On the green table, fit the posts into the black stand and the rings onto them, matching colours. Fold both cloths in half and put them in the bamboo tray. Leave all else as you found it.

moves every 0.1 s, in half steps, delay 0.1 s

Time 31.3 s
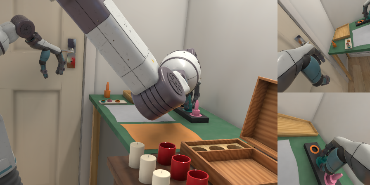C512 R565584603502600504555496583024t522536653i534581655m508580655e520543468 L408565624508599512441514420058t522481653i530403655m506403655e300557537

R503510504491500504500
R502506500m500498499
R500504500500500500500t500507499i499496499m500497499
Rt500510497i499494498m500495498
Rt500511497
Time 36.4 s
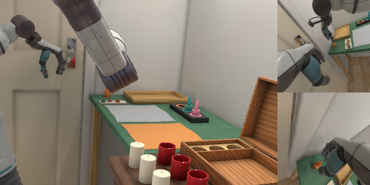C512 R469571657500600500548500588045t521525653i533590654m509591654e488542524 L408564624508599512441514420058t522481653i530403655m506403655e300557537

R498562498
R500560500500500500500t500501500i500499500m500498500
R500546500t500505500i500496500m500495500
R500528500500500500500t500508500i500492500m500492500e499502496
R500512500t500510500i500491500m500495500
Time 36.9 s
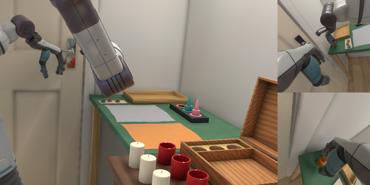C512 R469586657500600500548500588040t521528653i533588654m509587654e485546522 L408565624508599512441514420058t522481653i530403655m506403655e300557537

Rt500504500i500496500m500495500
Rt500504500i500496500m500496500
Rt501505498i500497499m500497499
Rt501514496i499493498m500494497
Rt502517495i499492498m499493497
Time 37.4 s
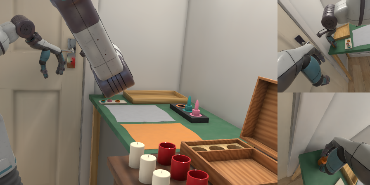C512 R469587657500600500548500588026t521535653i533581655m509581654e485545521 L408565624508599512441514420058t522481653i530403655m506403655e300557537

R500500500i499492498
Rt502517495i499490497m499492497
hold
hold
R500482500
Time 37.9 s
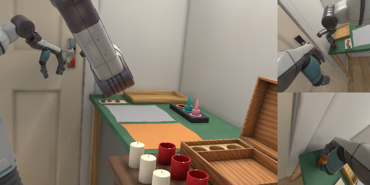C512 R469587657500600500548500588023t521537652i534580654m508580653e485546521 L408564624508599512441514420058t522481653i530403655m506403655e300557537

R500462500
R502430500t502519495m500492498
R506408497i498489498e521478514
R526402489t502521494i498488497m500491497e536476508
R551416480502500500500t501519495i498489497e546480494
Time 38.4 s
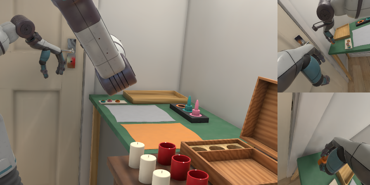C512 R470574656500600500548500588022t522537652i534581654m508580654e488543523 L408564624508599512441514420058t522481653i530403655m506403655e300557537

R578446469504500497500t501515495i499491497m500493497e553490470
R594472460504500497500t501512497i499493498m500495498e558496453
R604492457504500499500t501510497i499494498m500496498e559502444
R604500457504500499500t501509498m500496499e556502441
R604500459504500497500m500496499e552500440
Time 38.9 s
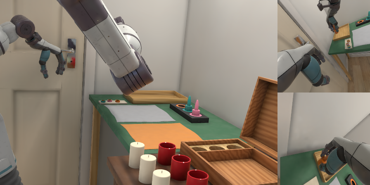C512 R490561648502600504547496588023t521537653i534580654m509580654e502541514 L408565624508599512441514420058t522481653i530403655m506403655e300557537

R602498459504500497500t501511497e550496440
R602500459506500497500e548494440
R602502457506500497500e546494439
R602500457506500497500i499493498m500495498e544490441
R602500457e542488441
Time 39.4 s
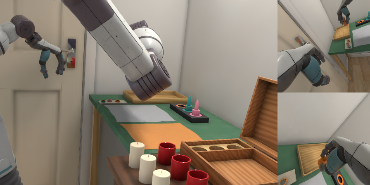C512 R518561636505600508547491588023t521537653i534580654m509580654e515540498 L408565624508599512441514420058t522481653i530403655m506403655e300557537

R602500459504502499500t501512497e539488444
R602502459506502497500e537486444
R602506459506500497500t502513497
R598514460506500497500i498492498
R583542464506500497500
